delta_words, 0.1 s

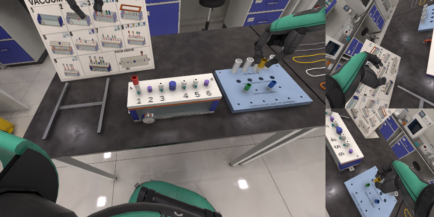R 274 253 322, 0 100 0, -58 0 82, 10, tips 15 35 124, 24 59 125, 6 60 125, -10 42 58, -22 41 53. L -211 143 433, 0 100 0, -60 0 -80, 36, tips 15 -21 124, 24 -72 125, 7 -73 125, -10 -40 66, -22 -39 59. Base. Head 17 46. Camera 1229, -5 83 56, 100 5 0

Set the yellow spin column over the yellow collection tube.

R left 56 up 12 near 8 tipaway 0 close 10t501506498i499497499m500498499r500500500l500500500 L right 0 close 1t500500500i500500500m500500500r500500500l500500500
